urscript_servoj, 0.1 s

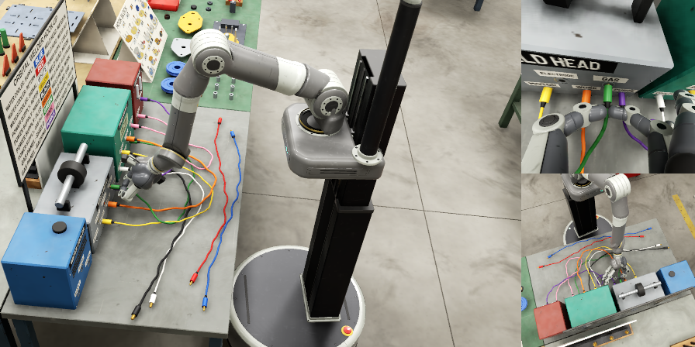R joints -10 60 -7 112 32 -36 90, 681 -26 81, 63 -21 -75, -16 -98 14, 1, tips 0 -14 159, 30 112 167, 0 10 161, -30 111 168. Torso joints 921. Base. Camera 466 1417 1490, -13 -73 -67, -99 8 9
servoj([-0.1827, 1.0390, -0.1217, 1.9613, 0.5622, -0.6329, 1.5791])
rq_move(253)
set_thumb([0.000, -0.014, 0.159])
set_index([0.030, 0.112, 0.167])
set_middle([0.000, 0.010, 0.161])
set_ring([-0.030, 0.111, 0.168])
set_torso([0.921])
set_base([0.000, 0.000, 0.0000])

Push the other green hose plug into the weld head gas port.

servoj([-0.1864, 1.0497, -0.1380, 1.9193, 0.5490, -0.6036, 1.5751])
rq_move(255)
set_thumb([0.000, 0.004, 0.147])
set_index([0.030, 0.104, 0.172])
set_middle([0.000, -0.018, 0.140])
set_ring([-0.030, 0.107, 0.170])
set_base([0.000, 0.000, -0.0002])
